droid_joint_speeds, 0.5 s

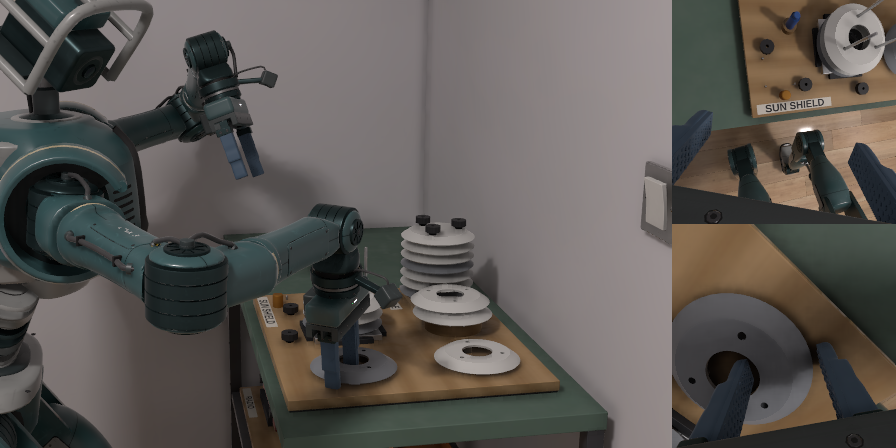R joints 83 70 -85 118 -92 82 -93, 406 -278 36, 8 11 -99, -61 -78 -14, 52. L joints 93 44 -54 129 102 -100 67, 344 110 240, 28 -29 -92, -38 -91 17, 110. Torso joints 324. Base. Camera 77 -1545 582, 24 94 -25, 97 -24 0

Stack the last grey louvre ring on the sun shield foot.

[0.00, 0.00, 0.00, 0.00, 0.00, 0.00, 0.02, 0.73, 0.00, 0.00, 0.00, 0.00, 0.00, 0.00, 0.00, 0.00, 0.000, 0.000, 0.000, 0.000]
